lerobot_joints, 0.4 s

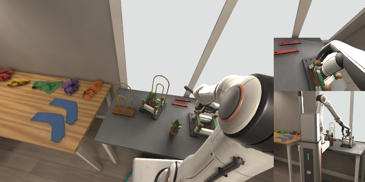R joints 25 4 130 -63 29 75, 491 -266 143, -1 0 -100, 50 -86 0, 29, tips 21 41 177, 34 91 178, 8 92 178, -14 58 94, -30 56 84. Torso joints 502. Base. Camera 22 159 792, 71 3 -70, 4 -100 0
{"j1.pos": 24.7, "j2.pos": 3.6, "j3.pos": 130.5, "j4.pos": -63.3, "j5.pos": 29.0, "j6.pos": 75.0, "grip.pos": 21, "thumb_x.pos": 20.9, "thumb_y.pos": 41.2, "thumb_z.pos": 176.9, "index_x.pos": 34.2, "index_y.pos": 91.2, "index_z.pos": 177.9, "middle_x.pos": 8.4, "middle_y.pos": 92.1, "middle_z.pos": 177.5, "ring_x.pos": -14.3, "ring_y.pos": 57.5, "ring_z.pos": 93.8, "little_x.pos": -30.2, "little_y.pos": 55.7, "little_z.pos": 84.1, "t1.pos": 501.9, "forward.pos": 0.0, "left.pos": 0.0, "turn_left.pos": 0.0}

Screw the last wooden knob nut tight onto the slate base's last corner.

{"j1.pos": 24.7, "j2.pos": 3.5, "j3.pos": 130.6, "j4.pos": -63.8, "j5.pos": 29.2, "j6.pos": 76.3, "grip.pos": 13, "thumb_x.pos": 21.0, "thumb_y.pos": 48.6, "thumb_z.pos": 176.9, "index_x.pos": 33.7, "index_y.pos": 85.0, "index_z.pos": 178.0, "middle_x.pos": 9.0, "middle_y.pos": 89.7, "middle_z.pos": 177.6, "ring_x.pos": -14.4, "ring_y.pos": 57.6, "ring_z.pos": 93.7, "little_x.pos": -29.9, "little_y.pos": 55.6, "little_z.pos": 84.0, "t1.pos": 501.9, "forward.pos": 0.1, "left.pos": 0.0, "turn_left.pos": 0.0}
